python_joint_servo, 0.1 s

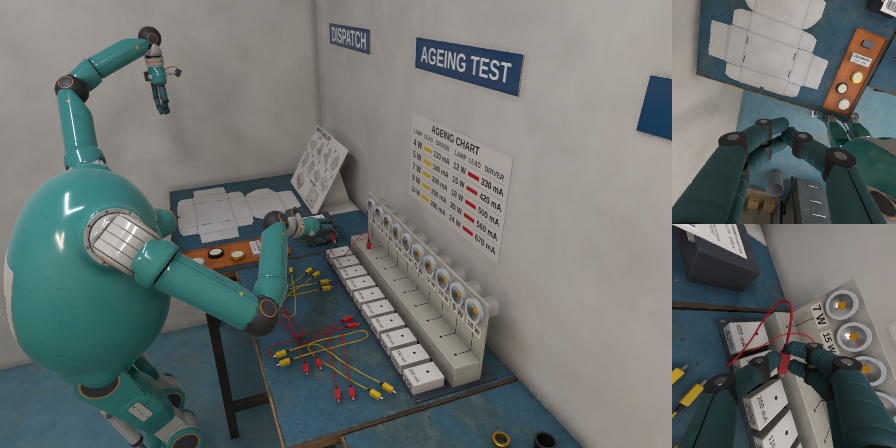R joints 51 34 -35 109 10 -69 77, 622 -95 136, 85 18 -50, 52 -40 75, 6, tips 0 -12 145, 12 12 146, -12 11 146. L joints 22 131 8 74 -52 112 -91, 330 511 467, 0 0 -100, 0 -100 0, 0, tips 0 6 145, 12 -3 146, -12 -3 146. Torso joints 460. Base. Camera -40 -1202 824, 47 76 -45, 84 -54 -3
right.servo_j([0.895, 0.595, -0.612, 1.896, 0.172, -1.206, 1.339])
right.gripper.move(0.006)
right.move_thumb(0.000, -0.012, 0.145)
right.move_index(0.012, 0.012, 0.146)
right.move_middle(-0.012, 0.011, 0.146)
left.servo_j([0.377, 2.289, 0.131, 1.300, -0.910, 1.960, -1.590])
left.gripper.move(0.000)
left.move_thumb(0.000, 0.006, 0.145)
left.move_index(0.012, -0.003, 0.146)
left.move_middle(-0.012, -0.003, 0.146)
torso.move(0.460)
base.move(0.000, 0.000, 0.000)

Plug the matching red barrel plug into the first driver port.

right.servo_j([0.799, 0.444, -0.545, 1.802, -0.072, -1.001, 1.600])
right.gripper.move(0.000)
right.move_thumb(0.000, -0.002, 0.141)
right.move_index(0.012, 0.005, 0.144)
right.move_middle(-0.012, 0.002, 0.143)
left.move_thumb(0.000, 0.004, 0.144)
left.move_index(0.012, -0.002, 0.146)
left.move_middle(-0.012, -0.002, 0.146)
